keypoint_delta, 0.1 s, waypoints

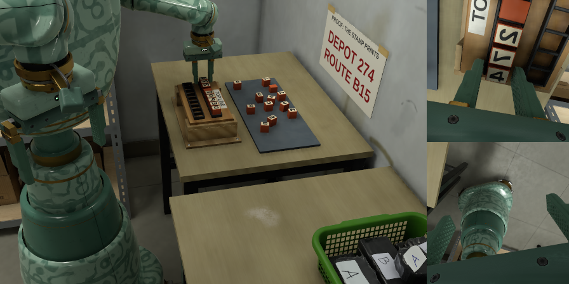R -206 406 517, 0 100 0, -66 0 -75, 110. L -19 675 1250, 2 100 0, -97 2 -22, 34. Base. Camera 760, 1 59 81, 100 -2 0

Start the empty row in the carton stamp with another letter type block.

R500500500 L500499500501500499501500499 B500500499
